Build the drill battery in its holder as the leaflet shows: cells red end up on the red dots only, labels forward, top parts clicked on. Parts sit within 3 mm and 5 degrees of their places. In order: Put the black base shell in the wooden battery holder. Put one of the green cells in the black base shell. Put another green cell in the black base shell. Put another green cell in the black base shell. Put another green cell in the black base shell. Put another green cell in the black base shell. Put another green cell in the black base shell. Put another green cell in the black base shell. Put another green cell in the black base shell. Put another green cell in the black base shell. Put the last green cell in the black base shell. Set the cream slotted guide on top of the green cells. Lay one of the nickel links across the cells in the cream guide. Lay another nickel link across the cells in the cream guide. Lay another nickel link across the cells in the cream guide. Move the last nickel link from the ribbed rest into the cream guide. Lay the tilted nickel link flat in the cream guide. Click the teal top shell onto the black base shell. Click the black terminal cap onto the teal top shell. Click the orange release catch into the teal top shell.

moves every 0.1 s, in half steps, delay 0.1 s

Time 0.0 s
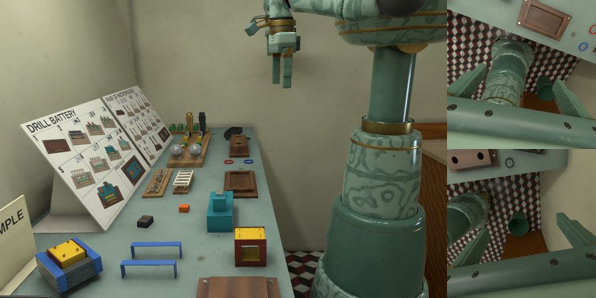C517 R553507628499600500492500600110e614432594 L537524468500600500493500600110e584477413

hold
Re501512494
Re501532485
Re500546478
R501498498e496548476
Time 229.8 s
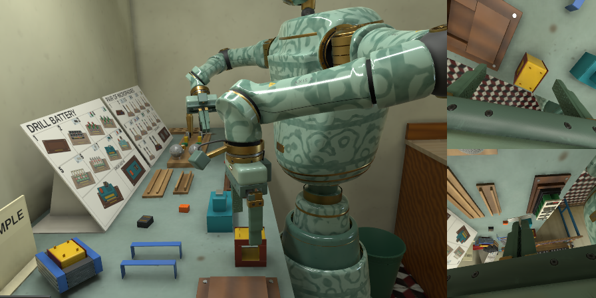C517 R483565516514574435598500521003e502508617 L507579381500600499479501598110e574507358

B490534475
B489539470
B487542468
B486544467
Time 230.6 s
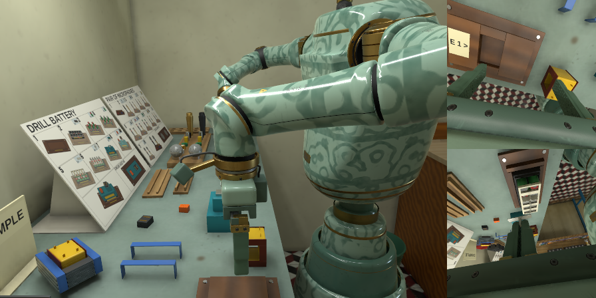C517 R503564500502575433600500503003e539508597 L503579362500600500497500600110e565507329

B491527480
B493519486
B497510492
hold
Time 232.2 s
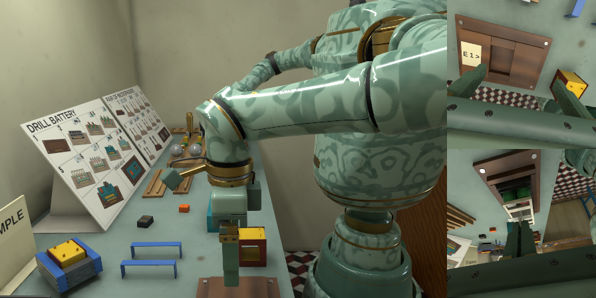C517 R509578494497574433600500496003e550513586 L501579357500600500503500600110e560507319

R500512500
hold
hold
hold
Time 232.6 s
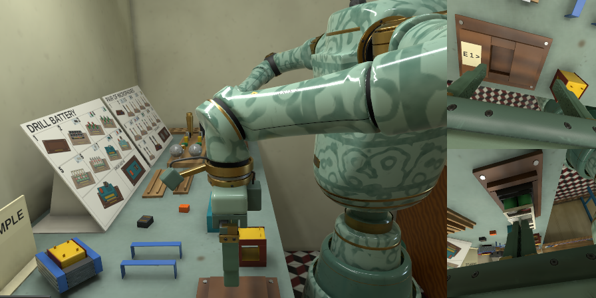C517 R509581494497574433600500496003e550515586 L501579357500600500503500600110e560507319

R502508501
R503516499501500498500
R503516499
R500510500
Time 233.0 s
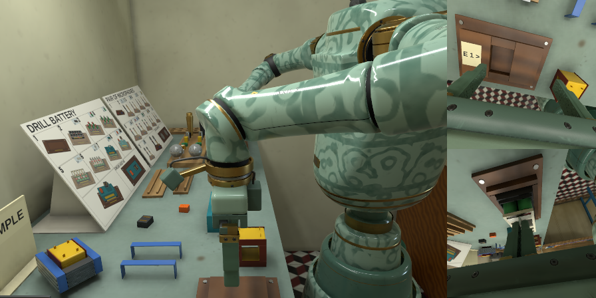C517 R510583493498574433600500496003e549516586 L501579357500600500503500600110e560507319

R500506500
hold
hold
hold
R500498500500500500511
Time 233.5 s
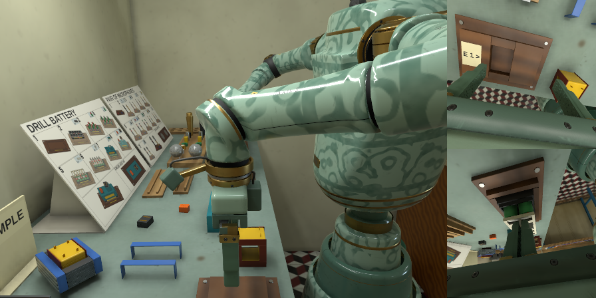C517 R509584493498574433600500496003e549516585 L501579357500600500503500600110e560507319

hold
hold
hold
R502498501
R503492499494500499500
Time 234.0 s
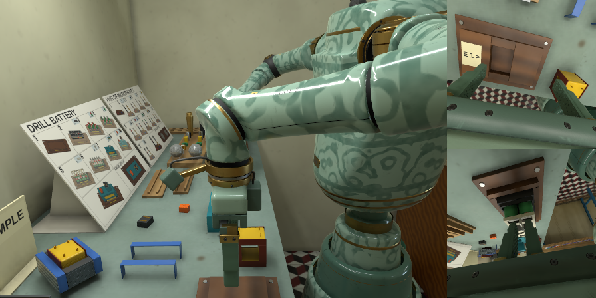C517 R509584493498574433600500496014e549516585 L501579357500600500503500600110e560507319

R502486496487500500500
R499488493482502500500
R499494488480502500500
R499496488483500499500
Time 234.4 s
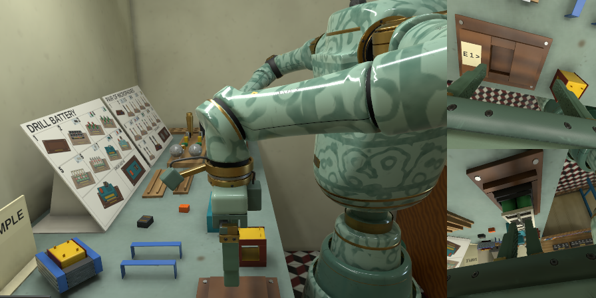C517 R509582492497567426600499496014e551517586 L501579357500600500503500600110e560507319

R500500491487500498500
R501502494
R503500495496500500500
hold
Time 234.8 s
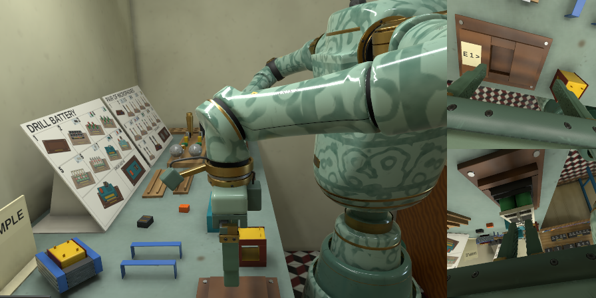C517 R509582490498561421600498496014e552519586 L501579357500600500503500600110e560507319

hold
hold
R499504493
R500508487
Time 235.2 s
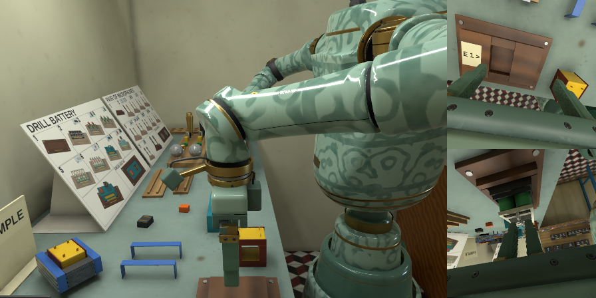C517 R509582490498561420600498496014e552520586 L501579357500600500503500600110e560507319

R499508488
R499506493
R502502496
hold
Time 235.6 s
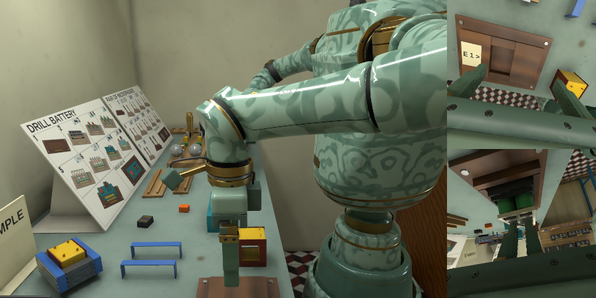C517 R509584488498561420600498496014e550521585 L501579357500600500503500600110e560507319

hold
hold
R500500500501500498487
hold
hold
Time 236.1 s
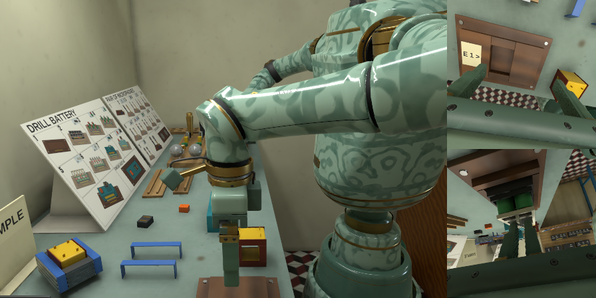C517 R509584488498561421600497496003e549521584 L501579357500600500503500600110e560507319

hold
R502492501
R502478501
R501468498509500500500
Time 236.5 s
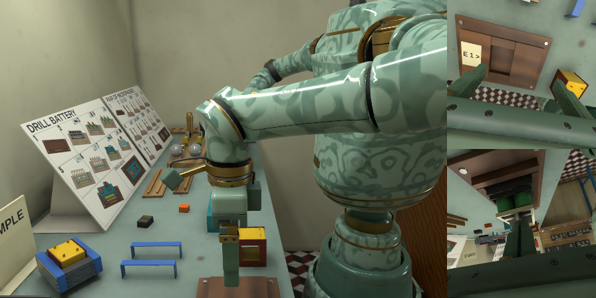C517 R509583488498561421600497496003e550521585 L501579357500600500503500600110e560507319

R501464498518498500500
R499466497521500499500
R500470500520500500500e478464494
R500478500514482518500
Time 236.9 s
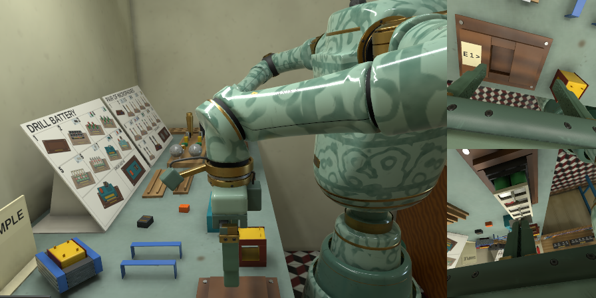C517 R509575487498570429600497495003e547515585 L501579357500600500503500600110e560507319

R501490498507450545500
R501498498502430565500
R500500500500424571500
R502500501500422571500
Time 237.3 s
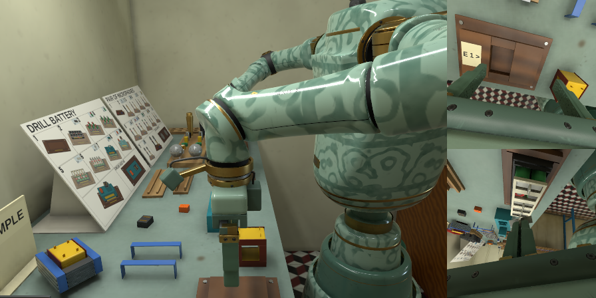C517 R509573487499573432588533534003e545513584 L501579357500600500503500600110e560507319

R502500501502422572500
R500500500502424572500
R500498500502424572500
R500498500502422572500
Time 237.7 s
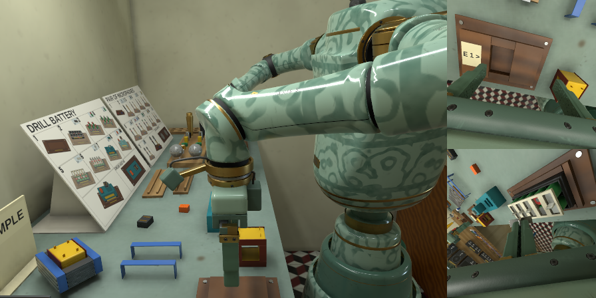C517 R509573487498573432526566570003e547516584 L501579357500600500503500600110e560507319

R502500501502422572500e501504498
R502500501500422571500
R500498500502422572500
R500500500502424572500
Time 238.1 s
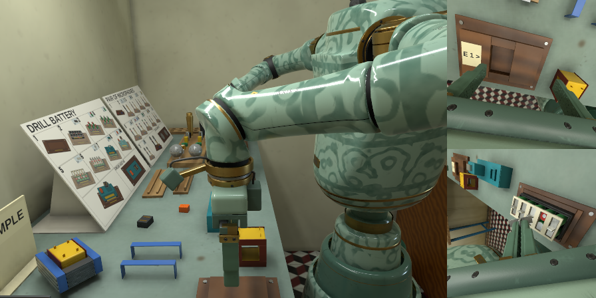C517 R509573487499573432448558563003e548517584 L501579357500600500503500600110e560507319

R501500498502424572500
R500500500505438555500
R501502503511468527500
R501506503519486511500
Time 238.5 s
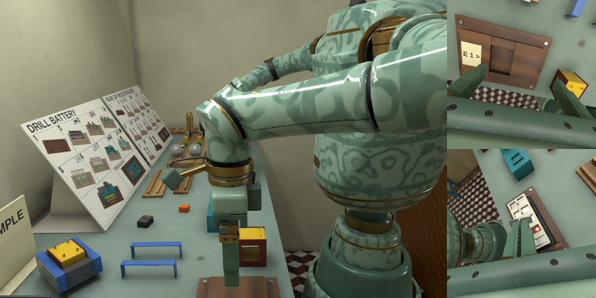C517 R509574487499575434406522527003e548519584 L501579357500600500503500600110e560507319

R501508503528490507500
R501508503532490506500
R498508504534488507500
R500508504535488505500
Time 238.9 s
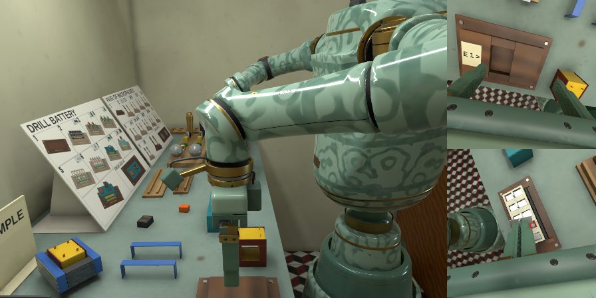C517 R509576488499587451403511522003e541518581 L501579357500600500503500600110e560507319

R500506504535488505500e446478464
R502506505533486505500
R502506505534486503500
R500506504535486501500
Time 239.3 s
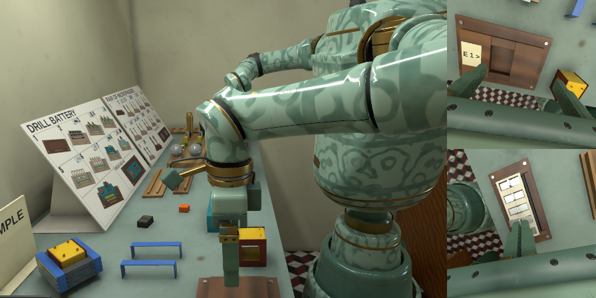C517 R509577489499597475401503514003e530514573 L501579357500600500503500600110e560507319

R500506504532486502500
R501508503524490500500
R502512501516494499500
R502514501509496500500
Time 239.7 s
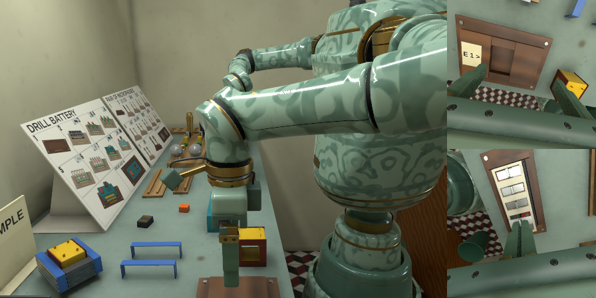C517 R509579490500600496400500505003e520510563 L501579357500600500503500600110e560507319

R502516501
R502510501
R500504500
hold
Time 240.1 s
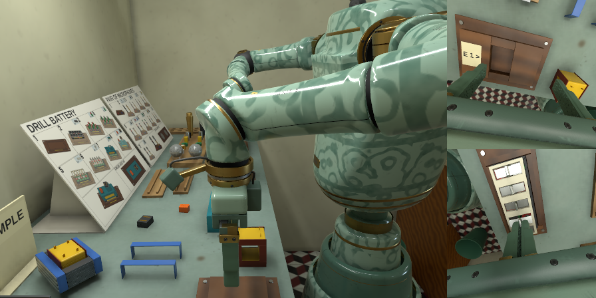C517 R509582490500600499400500504003e519511561 L501579357500600500503500600110e560507319

hold
hold
R504508502499498502500
R504516502
R502516501499498502500
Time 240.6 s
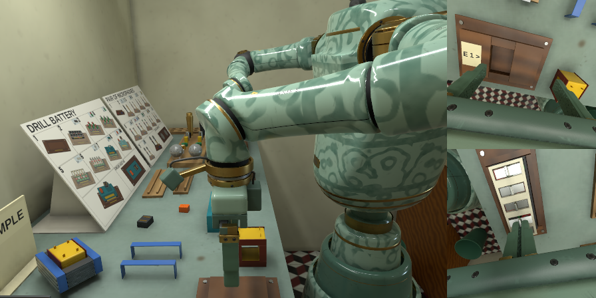C517 R509583490500600498400500503003e519512561 L501579357500600500503500600110e560507319

R502512501
R500506500
hold
hold
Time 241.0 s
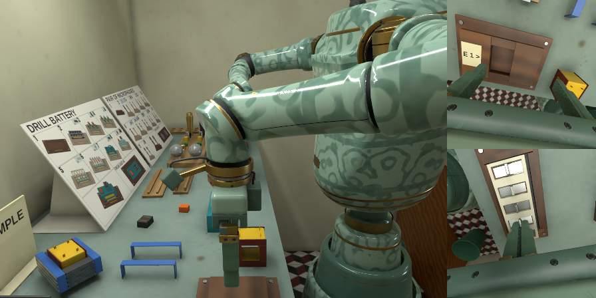C517 R509586490499600498400499502003e519514561 L501579357500600500503500600110e560507319

hold
R502498501500500500511
hold
hold
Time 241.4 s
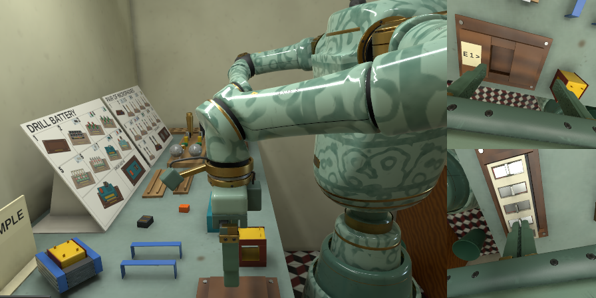C517 R509586490499600498400499502014e519514561 L501579357500600500503500600110e560507319

hold
R501496498
R501476498
R498454490500500500540
R490458455500500500540
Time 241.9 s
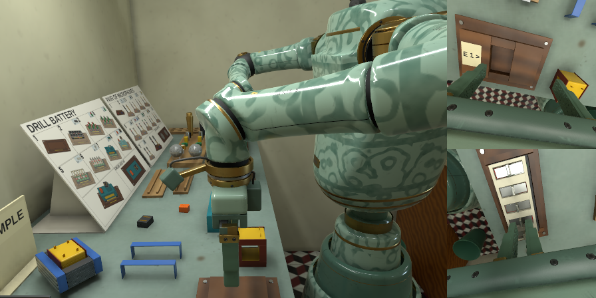C517 R510583490499600498400499503014e519512561 L501579357500600500503500600110e560507319

R481474418500500500533
R476484400
R474486395
R477486394500502500500
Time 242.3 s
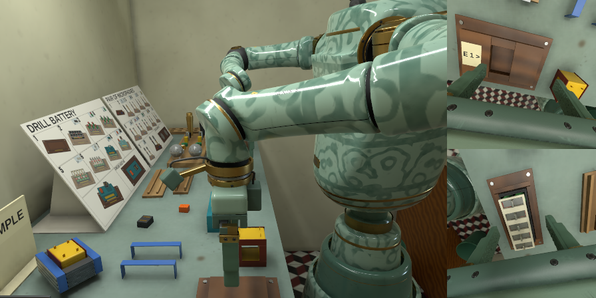C517 R505576472499600498400500503077e508507541 L501579357500600500503500600110e560507319

R477486394
R475486393
R474488395
R476488400499500502500
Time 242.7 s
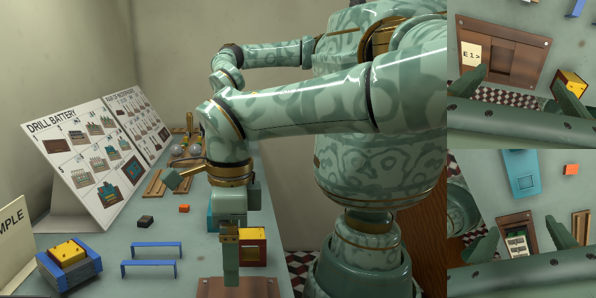C517 R500574451500600499400500503077e505506523 L501579357500600500503500600110e560507319

R479490408
R485504433499500502500
R490520460
R495522482
